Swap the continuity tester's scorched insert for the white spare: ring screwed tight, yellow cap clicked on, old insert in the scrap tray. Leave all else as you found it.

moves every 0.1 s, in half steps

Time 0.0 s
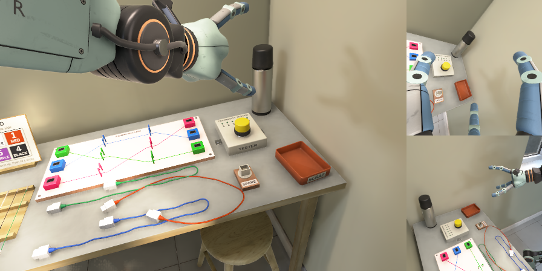C537 R506544367543538582590479462142t500418647i571541647m429541647e442485246

hold
B505500500
B518500500
B533500500
B546500500
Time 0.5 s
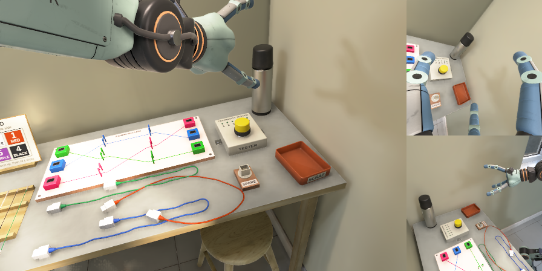C537 R510544375543538582590479462142t500418647i571541647m429541647e445485252

B551500500
B550500500
B540500500
B526500500
B510500500
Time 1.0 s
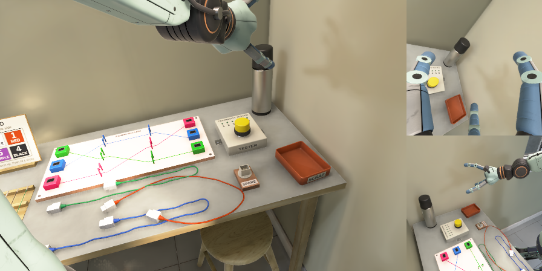C537 R521544395543539582590480462142t500418647i571541647m429541647e456485273

hold
hold
hold
hold
hold
